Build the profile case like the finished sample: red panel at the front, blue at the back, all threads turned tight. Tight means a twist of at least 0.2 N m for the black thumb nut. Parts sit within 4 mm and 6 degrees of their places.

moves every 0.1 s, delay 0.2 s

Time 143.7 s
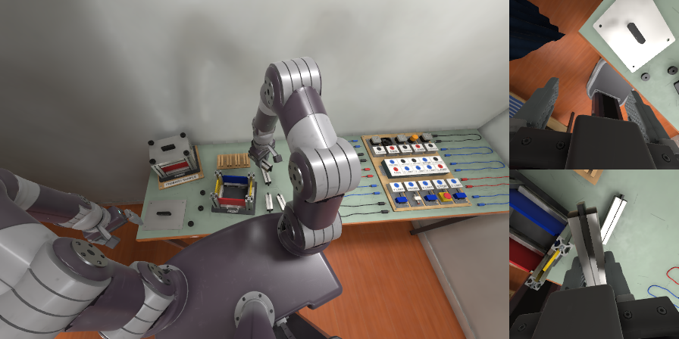C562 R502673356501600501565499576029e515557324 L388669282500600500579500561094e409546266

R455494488500474501500
R459508488500475501500
R471525491500476501500
R483536495500478501500
R492534497500485501500
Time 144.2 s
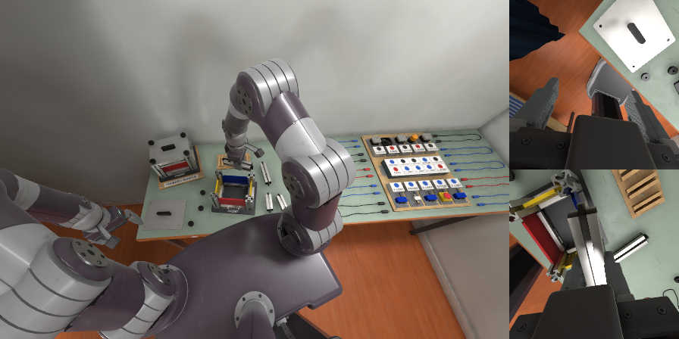C561 R479672349501600501519499598029e501557319 L389669282500600500579500561094e409546266

R498524498
R501511499
hold
R501499499
hold
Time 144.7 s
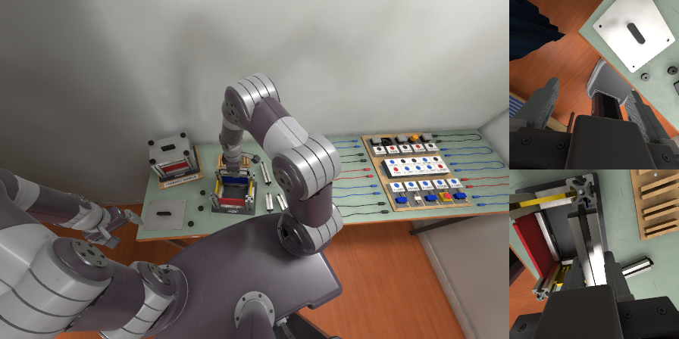C562 R477683349500600500506500600029e497564322 L389669282500600500579500561094e409546266

R500500500
R500501500
R500502500
R500504500
R501504500
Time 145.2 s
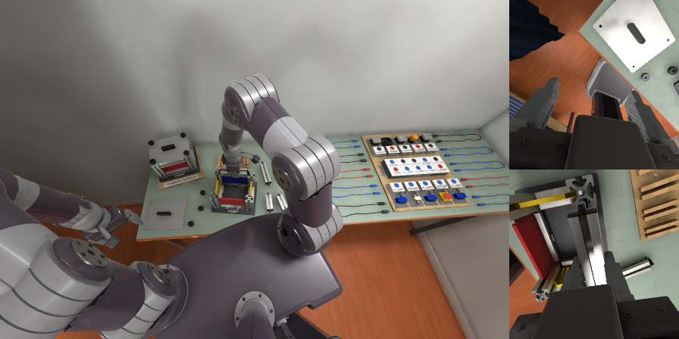C562 R476684349500600500506500600029e496565323 L389669282500600500579500561094e409546266

R501504499
R501504499
R501504499
R501504499
R501504499
